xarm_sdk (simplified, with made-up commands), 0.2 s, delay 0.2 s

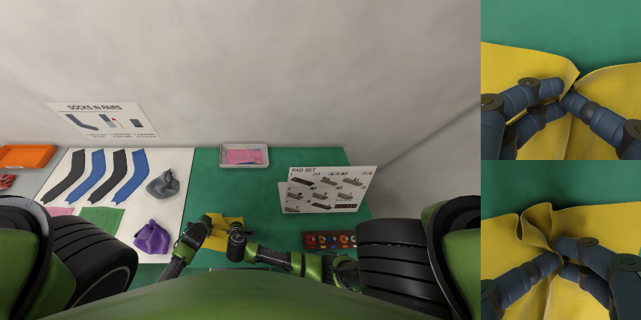R 205 18 818, -2 0 -100, -100 -3 2, 0, tips 0 -10 141, 12 3 145, -12 3 144. L 233 168 818, -2 0 -100, 99 -17 -2, 0, tips 0 9 142, 12 -6 143, -12 -1 144. Base. Head 0 58. Camera 98 0 1729, 53 0 -85, 0 -100 0
right.set_servo_cartesian([204.9, 18.0, 818.0, 178.8, 0.3, -88.2])
right.set_gripper_position(0)
right.move_thumb(0.0, -9.9, 141.4)
right.move_index(11.5, 3.3, 144.6)
right.move_middle(-11.5, 2.9, 143.5)
left.set_servo_cartesian([233.5, 168.4, 818.4, -179.0, 0.2, 80.2])
left.set_gripper_position(0)
left.move_thumb(0.0, 9.3, 141.6)
left.move_index(11.5, -5.7, 142.6)
left.move_middle(-11.5, -0.6, 144.4)
base.move(0.0, 0.0, 0.0)
head.move(0.0, 58.0)

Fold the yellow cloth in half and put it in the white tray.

right.set_servo_cartesian([214.6, 0.8, 866.0, 179.9, 0.3, -89.7])
right.move_thumb(0.0, 5.2, 134.2)
right.move_index(11.5, -11.7, 136.6)
right.move_middle(-11.5, -8.1, 137.6)
left.set_servo_cartesian([238.1, 152.9, 865.9, -179.6, 0.1, 84.6])
left.move_thumb(0.0, -6.5, 134.1)
left.move_index(11.5, 3.0, 138.6)
left.move_middle(-11.5, 15.3, 136.6)
base.move(0.2, 0.0, 0.0)
